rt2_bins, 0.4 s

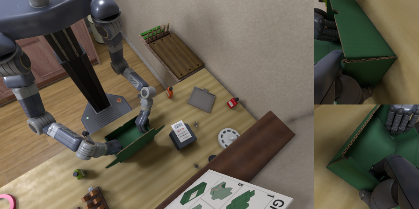R 507 -81 30, 18 -18 -97, -1 98 -18, 5, tips 15 39 122, 20 59 125, 4 59 124, -12 59 121, -27 58 109. L 500 147 22, 62 10 -78, -8 99 6, 5, tips 12 -38 123, 21 -58 125, 4 -59 125, -12 -59 121, -28 -57 109. Base. Camera 715 -13 953, -30 30 -90, 58 81 7

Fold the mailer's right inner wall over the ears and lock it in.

0 128 128 125 142 82 130 255 127 120 131 128 132 129 128 129 128 128 129 129 128 128 128 128 128 128 128 128 128 255 128 128 128 128 128 128 128 128 128 128 128 128 128 128 128 128 128 128
